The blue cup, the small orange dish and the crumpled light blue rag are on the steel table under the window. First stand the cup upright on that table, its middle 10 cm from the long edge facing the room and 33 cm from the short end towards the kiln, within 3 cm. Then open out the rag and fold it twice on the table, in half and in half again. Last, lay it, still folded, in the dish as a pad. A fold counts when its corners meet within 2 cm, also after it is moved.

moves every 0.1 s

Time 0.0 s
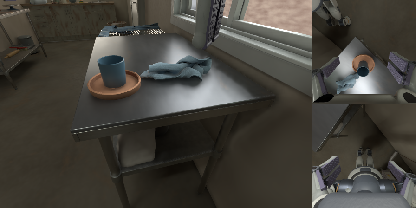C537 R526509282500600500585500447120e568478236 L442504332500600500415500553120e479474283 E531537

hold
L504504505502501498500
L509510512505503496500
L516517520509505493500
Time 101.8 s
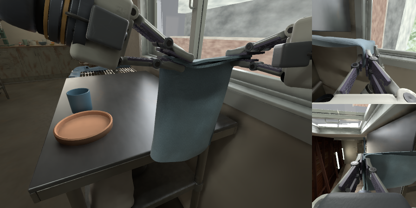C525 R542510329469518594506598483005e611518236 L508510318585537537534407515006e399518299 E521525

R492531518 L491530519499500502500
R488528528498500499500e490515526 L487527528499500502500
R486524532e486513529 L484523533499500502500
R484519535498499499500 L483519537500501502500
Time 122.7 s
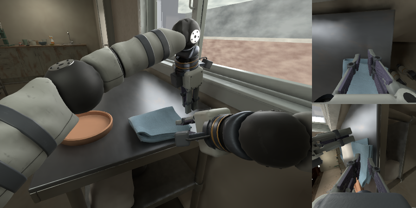C525 R521556339476550583515587452019e595520260 L529553369517594529543519412020e467519314 E521525

hold
hold
hold
R494501506501500501480 L497506501497500500500
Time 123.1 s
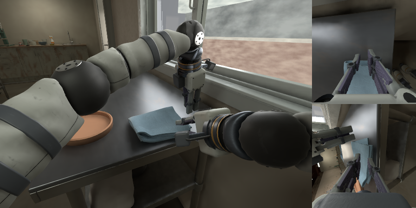C525 R521556339476550583515587452019e595520260 L530554370516594530541521411020e469519313 E521525

R488502512 L495513502494501500500
R485505515502500501500 L494517503493501500500
R487506513502500501500 L495515502494500500500
R492507508e493513509 L497513501
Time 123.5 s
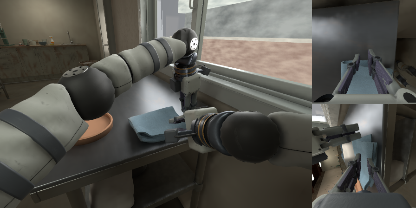C525 R516558344475548584513588454008e590522264 L528560370516596521541513410020e471522313 E521525

R495507504e497509505 L499511500
R498506502
L500501500
hold
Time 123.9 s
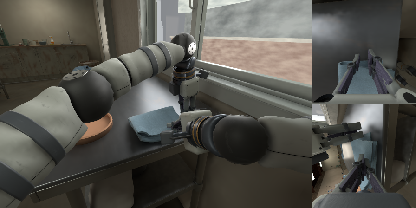C525 R515560345475547584513588454000e589524266 L527562370516597521541513410020e470523314 E521525

hold
hold
L500501500
L500502500499500500500
L500503500
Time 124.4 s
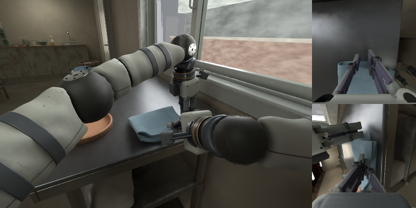C525 R515560345475547584513588454000e589524266 L527563370516597520541512409020e471523314 E521525

L500502500
L500502500
hold
hold
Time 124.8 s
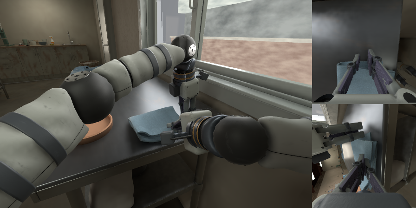C525 R515560345475547584513588454000e589524266 L528563370516597520541512409020e471524314 E521525

hold
R500501500
R500504500501500500500
R500505500
R501505500
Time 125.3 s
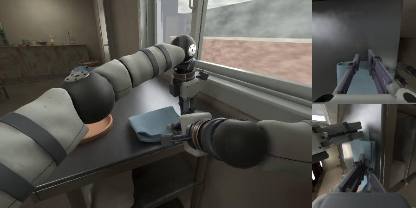C525 R515561345475547585513588455000e589525266 L528563370516597520541512409020e471524314 E521525

hold
R500502500
R500502501
R501502502500499500500
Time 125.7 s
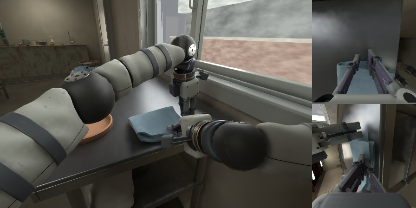C525 R515562345475547585513588455000e589526266 L528563370516597520541512409020e471524314 E521525

R502501504500497500500
R503500505500496500500
R504500507500496500500
R504501507500495500500
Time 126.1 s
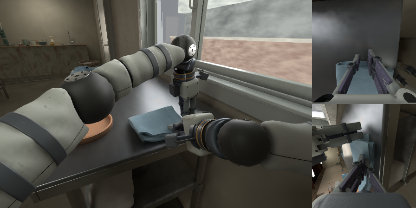C525 R516562347471547584515589456000e590526265 L528563370516597520541512409020e471524314 E521525

R504501507500495500500
R504500507500495500500
R504500507500496500500
R503501506500497500500
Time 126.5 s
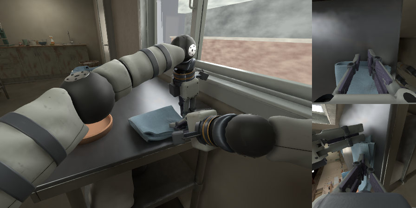C525 R518562350465547581518589457000e592525264 L528563370516597520541512409020e471524314 E521525

R502501503500498500500
hold
hold
hold
R500501501
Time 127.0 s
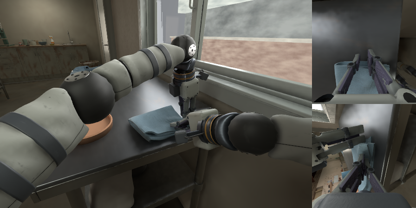C525 R518562351464546581519589458000e592525263 L528563370516597520541512409020e471524314 E521525

R501501500 L500501499
R502501498 L501502497499500501500
R503501494 L503502494498500502500
R504501490 L506502490498500502500
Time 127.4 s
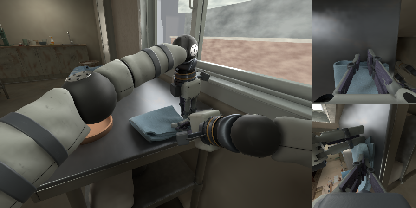C525 R519562349464546581519589458000e593525263 L528563369514597518541511409020e472524314 E521525

R506500487 L507502488498501502500
R506500487 L507502487497500502500
R506500488 L506501488497500502500
R505501489 L505501490498500502500
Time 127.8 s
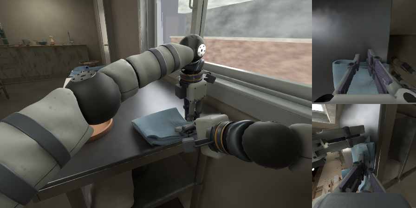C525 R521562344464546581519589458000e597525260 L531564364512598515540509409019e474523313 E521525

R504498492 L505501491
R502493495 L504501493498500501500
R502491494501500500500 L503501494
R502495489504502501500 L504502493498500501500
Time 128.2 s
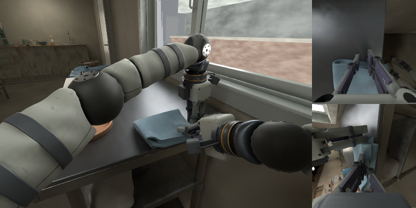C525 R523560340464545582519589459000e599524257 L532564361510599513540508409020e475523312 E521525

R502500483507505503500 L504502492
R503503479510506504500 L504502493498500501500
R503504478513507505500 L503501494
R501508479514506505500 L503501496499500501500
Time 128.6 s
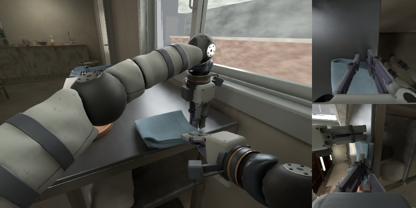C525 R524561332470531590511595471000e603533255 L533564358509599511540506408019e477523311 E521525

R499511482515505506500 L501501498
R498514485515504505500
R498513489513503504500 L500501500
R497510492510502503500
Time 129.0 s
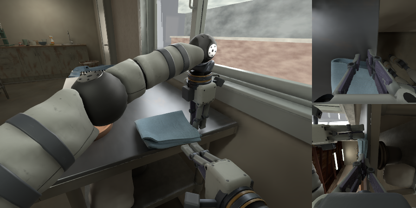C525 R523566326473511596504599489000e603550254 L534564357508599511540507408019e477523311 E521525

R498506495506501502500
R499503497
hold
hold
hold
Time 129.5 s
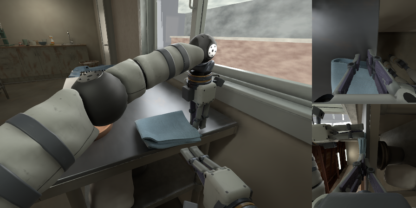C525 R522567325473507596502600493000e603554253 L534564357508599511540507408019e477523311 E521525

R500501502500500501540
R500501503501500501540
R500500506501500501540
R499500509502500500540
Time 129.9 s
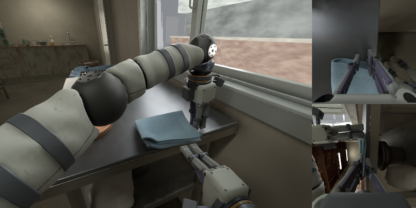C525 R522567327473506596501600494015e602555254 L534564357508599511540507408019e477523311 E521525

R498500514502500500539e495506503
R497500516502500501500e494506505
R497499517
R496499515
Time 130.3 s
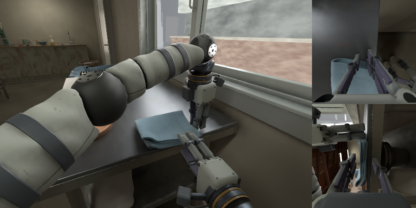C525 R521567333473503596500600497044e600556256 L534564357508599511540507408019e477523311 E521525

R497499511
R498500508
hold
hold
